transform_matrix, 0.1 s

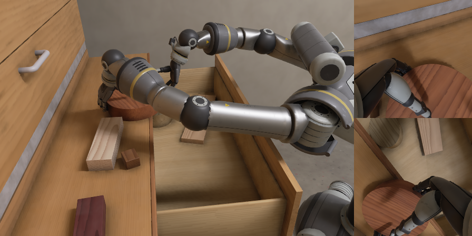R 808 248 316, 51 79 -35, -20 -29 -94, 81, tips 13 -11 103, 18 85 105, 3 91 105, -10 89 103, -24 88 86. L 872 391 297, 8 -60 -80, -65 -64 41, 81, tips 13 11 103, 18 -86 105, 4 -85 106, -10 -86 103, -24 -88 86. Camera 77 968 796, 56 -64 -53, -77 -64 -5
right matrix: 0.839 -0.197 0.507 0.808 -0.544 -0.286 0.789 0.248 -0.010 -0.938 -0.347 0.316; gripper: 0.081; thumb: 0.013 -0.011 0.103; index: 0.018 0.085 0.105; middle: 0.003 0.091 0.105; ring: -0.010 0.089 0.103; little: -0.024 0.088 0.086
left matrix: 0.755 -0.651 0.084 0.872 -0.484 -0.639 -0.598 0.391 0.443 0.410 -0.797 0.297; gripper: 0.081; thumb: 0.013 0.011 0.103; index: 0.018 -0.086 0.105; middle: 0.004 -0.085 0.106; ring: -0.010 -0.086 0.103; little: -0.024 -0.088 0.086

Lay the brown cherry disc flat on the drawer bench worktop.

right matrix: 0.836 -0.167 0.523 0.803 -0.548 -0.231 0.804 0.240 -0.013 -0.959 -0.284 0.322; gripper: 0.069; thumb: 0.013 -0.010 0.104; index: 0.018 0.083 0.105; middle: 0.003 0.063 0.107
left matrix: 0.747 -0.662 0.058 0.878 -0.493 -0.611 -0.620 0.395 0.446 0.434 -0.782 0.301; gripper: 0.057; thumb: 0.013 0.010 0.103; index: 0.017 -0.060 0.108; middle: 0.004 -0.060 0.104; ring: -0.010 -0.087 0.103
